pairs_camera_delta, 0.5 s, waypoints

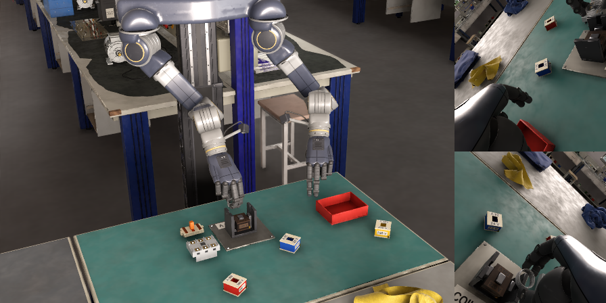R 13 137 1680, 3 90 44, 43 38 -82, 23, tips 15 28 124, 24 67 126, 6 65 124, -10 41 57, -22 41 52. L 252 93 1779, 4 90 44, 12 -44 89, 96, tips 15 10 124, 24 -101 125, 6 -104 125, -10 -40 66, -22 -39 60. Base. Camera 975, -3 -90 -44

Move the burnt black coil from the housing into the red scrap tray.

R: position x=-107 y=+19 z=-36 rotation rx=-0.3 ry=-12.6 rz=-6.2 grip=-15 thumb thumb_x=+3 thumb_y=+17 thumb_z=-5 index index_x=-1 index_y=-11 index_z=-3 middle middle_x=+0 middle_y=-6 middle_z=-2 ring ring_x=-1 ring_y=+2 ring_z=-1 little little_x=+0 little_y=+0 little_z=+0 | L: position x=-80 y=+13 z=-35 rotation rx=+0.2 ry=-7.3 rz=-9.4 grip=-32 thumb thumb_x=+0 thumb_y=-18 thumb_z=+1 index index_x=+0 index_y=+16 index_z=+0 middle middle_x=+0 middle_y=+17 middle_z=+0 ring ring_x=+0 ring_y=+0 ring_z=+0 little little_x=+0 little_y=+0 little_z=+0 | base forward=+0 left=+0 turn_left=+0.0
